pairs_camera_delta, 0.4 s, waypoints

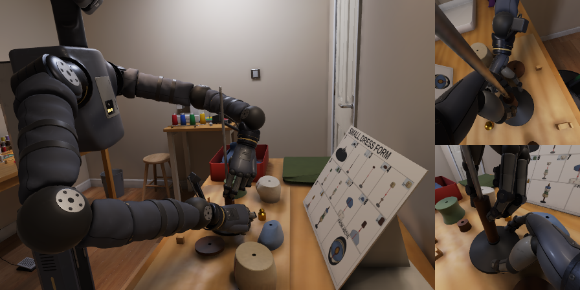R 42 227 858, -3 55 84, 96 -22 18, 71, tips 21 3 124, 24 88 125, 9 90 125, -10 40 65, -21 39 58. L 32 130 863, -27 86 44, 5 -44 90, 30, tips 15 -24 124, 23 -69 125, 6 -70 125, -10 -40 65, -21 -40 59. Base. Camera 1270, -8 -97 -25

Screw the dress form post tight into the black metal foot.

R: position x=-1 y=+9 z=+2 rotation rx=-0.7 ry=-0.1 rz=+0.6 grip=-3 thumb thumb_x=-6 thumb_y=+2 thumb_z=+0 index index_x=+0 index_y=+0 index_z=+0 middle middle_x=-3 middle_y=-2 middle_z=+0 ring ring_x=+0 ring_y=+0 ring_z=+0 little little_x=+0 little_y=+0 little_z=+0 | L: position x=+1 y=-1 z=+0 rotation rx=-2.9 ry=-27.6 rz=-6.9 grip=+1 thumb thumb_x=+0 thumb_y=+0 thumb_z=+0 index index_x=+0 index_y=+0 index_z=+0 ring ring_x=+0 ring_y=+0 ring_z=+0 little little_x=+0 little_y=+0 little_z=+0 | base forward=+0 left=+0 turn_left=+0.0
